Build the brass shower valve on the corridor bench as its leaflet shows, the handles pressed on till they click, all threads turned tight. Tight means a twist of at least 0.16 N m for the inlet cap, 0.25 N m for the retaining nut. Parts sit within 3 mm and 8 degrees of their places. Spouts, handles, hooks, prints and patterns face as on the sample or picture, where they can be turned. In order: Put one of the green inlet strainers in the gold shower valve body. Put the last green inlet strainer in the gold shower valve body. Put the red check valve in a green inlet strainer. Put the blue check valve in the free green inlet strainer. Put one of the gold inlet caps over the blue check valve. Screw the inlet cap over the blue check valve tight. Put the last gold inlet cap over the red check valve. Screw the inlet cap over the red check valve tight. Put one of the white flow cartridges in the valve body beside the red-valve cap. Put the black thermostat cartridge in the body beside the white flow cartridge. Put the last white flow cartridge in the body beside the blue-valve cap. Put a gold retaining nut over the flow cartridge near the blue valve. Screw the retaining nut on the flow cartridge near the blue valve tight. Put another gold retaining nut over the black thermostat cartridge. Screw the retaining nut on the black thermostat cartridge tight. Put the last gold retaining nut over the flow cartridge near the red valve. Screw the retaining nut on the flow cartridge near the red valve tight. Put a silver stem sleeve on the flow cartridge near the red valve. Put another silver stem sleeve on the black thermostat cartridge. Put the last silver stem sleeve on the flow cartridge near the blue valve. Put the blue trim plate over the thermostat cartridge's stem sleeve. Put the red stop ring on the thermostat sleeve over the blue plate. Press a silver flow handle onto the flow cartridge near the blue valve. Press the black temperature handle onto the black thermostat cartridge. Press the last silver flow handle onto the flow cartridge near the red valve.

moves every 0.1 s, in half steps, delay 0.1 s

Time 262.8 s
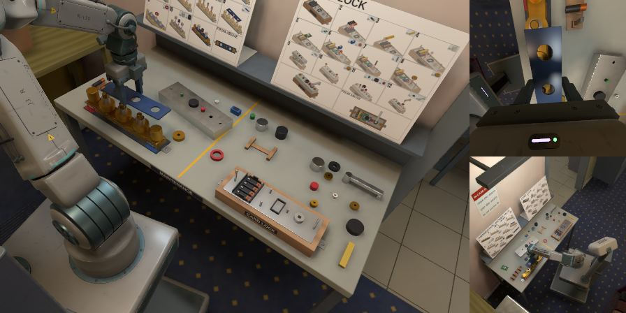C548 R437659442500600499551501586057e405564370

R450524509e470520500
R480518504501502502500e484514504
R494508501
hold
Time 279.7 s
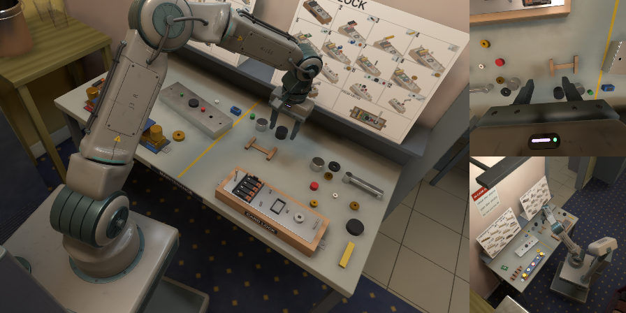C548 R557659417499600500416499554058e479571389

R622518476500500500500e596570504
R603544480
R577570487
R544572492
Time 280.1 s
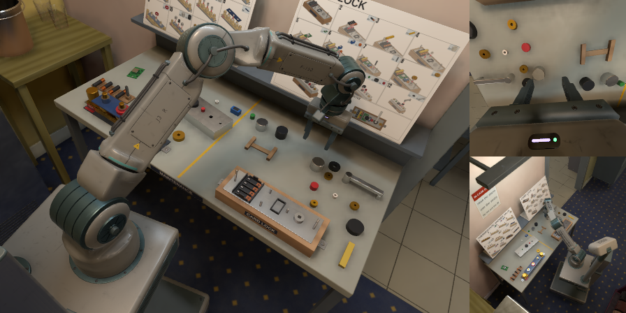C548 R582663413499600500416499554058e499585390

R517556498
R503530501
R498512501
hold
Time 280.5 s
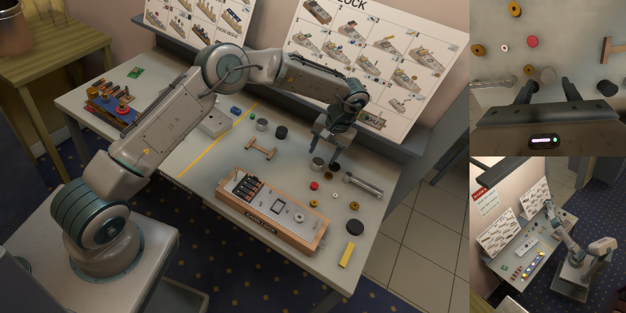C548 R587674412499600500416499554058e506592391

R498500501
R500500500
hold
hold
hold
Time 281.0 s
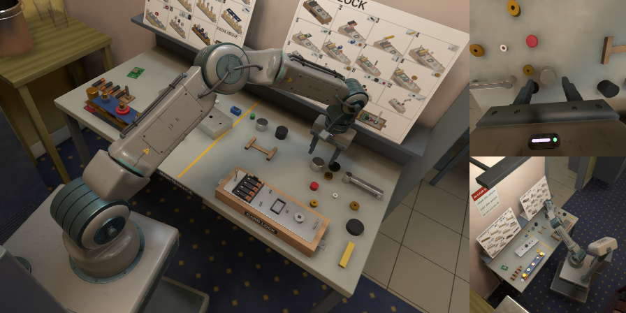C548 R587675412499600500416499554058e506592391

R500506500
R500516500
R500530500
R500536500
R500532500
